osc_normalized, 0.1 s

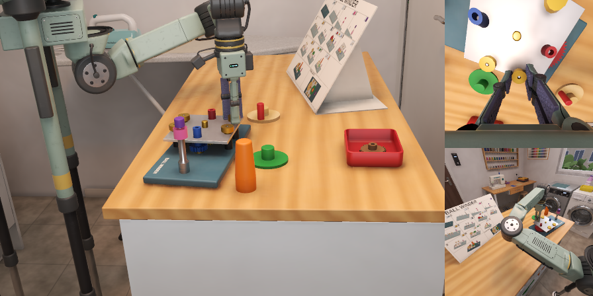R 521 -351 78, 0 0 -100, 11 99 0, 26. Base. Camera 254 -1427 473, 20 90 -40, 97 -24 -6

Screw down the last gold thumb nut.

[0.000, 0.000, 0.000, 0.001, 0.002, -0.355, 0.69, 0.000, 0.000, 0.000]
